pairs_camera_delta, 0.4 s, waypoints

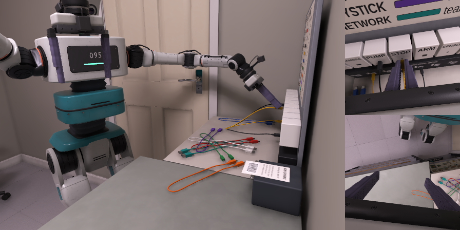R -255 -115 659, 4 96 27, 73 -21 64, 128. L 455 -43 966, 65 75 -12, -46 26 -85, 10. Base. Camera 1193, -4 -96 -27

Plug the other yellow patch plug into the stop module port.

R: position x=+0 y=+0 z=+0 | L: position x=+11 y=+1 z=-6 rotation rx=-0.2 ry=+0.1 rz=-0.3 grip=-10 | base forward=+0 left=+0 turn_left=+0.0
